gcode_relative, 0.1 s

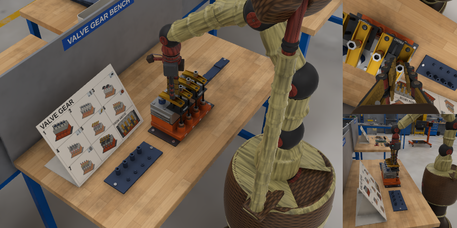R 508 52 229, 0 -1 -100, -63 78 0, 16. Base. Camera -424 941 1451, 50 -47 -72, -70 -71 -2

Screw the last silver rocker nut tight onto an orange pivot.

G91 G1 X0.0 Y0.0 Z0.0 A-0.1 B-0.2 C-3.5 S8.5
